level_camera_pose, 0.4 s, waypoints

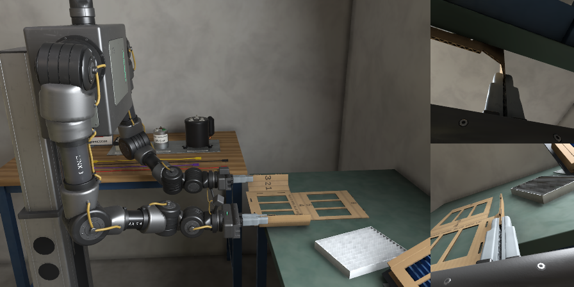R 129 560 976, 100 0 3, 3 8 -100, 2. L 115 563 1280, 100 0 4, -4 9 100, 2. Base. Camera 602, -1 31 95, 100 2 0
R532640494600500503503508400002 L529641570600500504496509600002 B500500500

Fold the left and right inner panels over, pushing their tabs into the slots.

R534638499600500504503429430000 L531640563600501504498428569000
